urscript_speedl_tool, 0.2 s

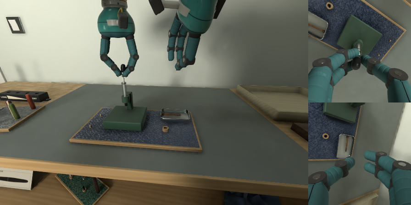R 58 41 342, -13 82 56, -16 -57 80, 14, tips 0 -17 146, 12 15 147, -12 15 146. L -93 77 384, 0 100 0, -93 0 -37, 2, tips 0 9 145, 12 -9 146, -12 -10 147. Base. Head 8 25. Camera 1058, 0 42 91, 100 0 0

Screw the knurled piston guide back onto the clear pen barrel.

speedl(in_tool([0.000, 0.000, 0.000, 0.00, 0.00, 0.00]), a=5) # right
rq_move(225) # right
set_thumb([0.000, 0.000, 0.000]) # right
set_index([0.000, 0.000, 0.000]) # right
set_middle([0.000, 0.000, 0.000]) # right
speedl(in_tool([-0.002, 0.002, 0.020, 0.00, 0.00, 0.00]), a=5) # left
rq_move(255) # left
set_thumb([0.000, 0.000, 0.000]) # left
set_index([0.000, 0.000, 0.000]) # left
set_middle([0.000, 0.000, 0.000]) # left
set_base([0.000, 0.000, 0.00])
set_head([0.00, 0.00])
